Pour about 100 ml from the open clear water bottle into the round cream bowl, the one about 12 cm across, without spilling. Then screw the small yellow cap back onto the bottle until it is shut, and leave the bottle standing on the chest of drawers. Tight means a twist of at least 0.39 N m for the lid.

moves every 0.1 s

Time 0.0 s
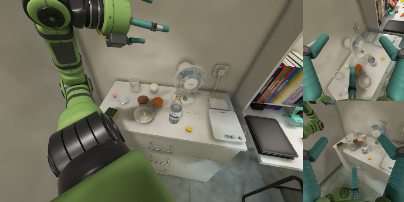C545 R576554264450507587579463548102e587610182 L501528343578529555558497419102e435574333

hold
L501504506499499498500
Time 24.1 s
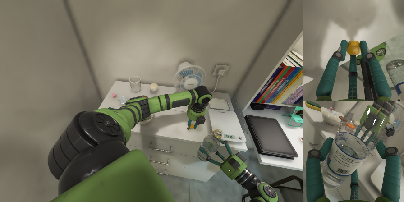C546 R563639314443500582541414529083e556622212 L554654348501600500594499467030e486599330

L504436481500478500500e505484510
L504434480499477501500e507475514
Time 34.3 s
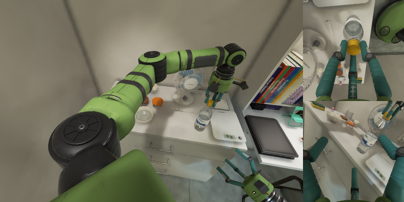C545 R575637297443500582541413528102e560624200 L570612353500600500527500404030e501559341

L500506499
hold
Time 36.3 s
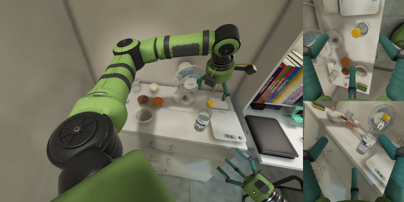C545 R575636297443500582541413528102e560624200 L565588348529592525529516406102e482552346

L497493497503500496500
hold
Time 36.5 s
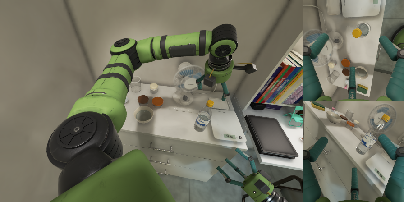C545 R575636297443500582541413528102e560624200 L564587348531591526529517406102e480552346

L500500500
L501500500500500500500
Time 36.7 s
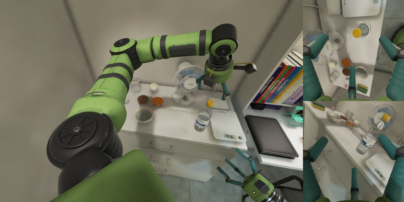C545 R575636297443500582541413528102e560624200 L564587348531591526529517406102e479551346

hold
L500500500
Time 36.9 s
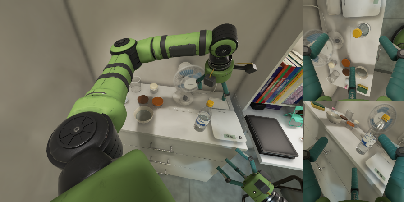C545 R575636297443500582541413528102e560624200 L564587348531591526529517406102e480551346

hold
hold
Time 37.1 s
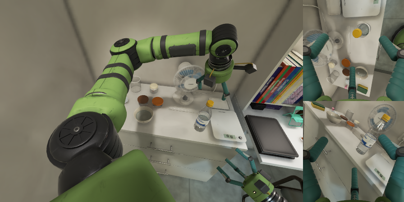C545 R575636297443500582541413528102e560624200 L564587348531591526529517406102e480551346

hold
hold
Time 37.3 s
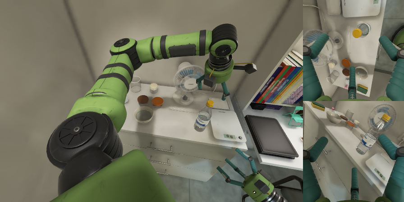C545 R575636297443500582541413528102e560624200 L564587348531591526529517406102e479551346

hold
hold
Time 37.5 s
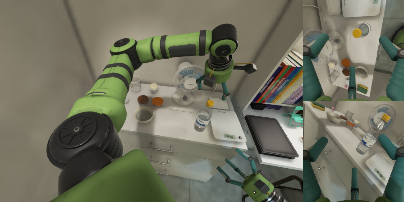C545 R575636297443500582541413528102e560624200 L564587348531591526529517406102e479551346

hold
hold
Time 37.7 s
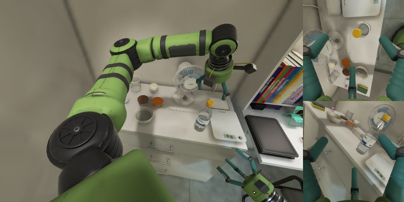C545 R575636297443500582541413528102e560624200 L564587348531591526529517406102e479551346

hold
hold
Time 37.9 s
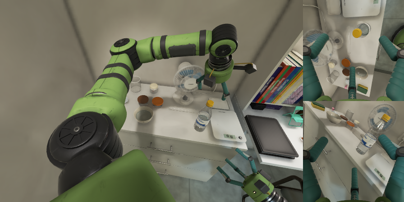C545 R575636297443500582541413528102e560624200 L564587348531591526529517406102e479551346

done
